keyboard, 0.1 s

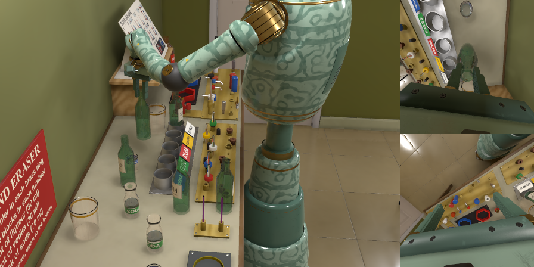R 246 658 2048, 1 100 -1, -41 0 -91, 110. L -216 767 1630, 0 100 0, -88 0 47, 25. Base. Camera 1011, 0 50 87, 100 -1 0

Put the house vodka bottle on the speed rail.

L> d1 r16 s3 e4 x10
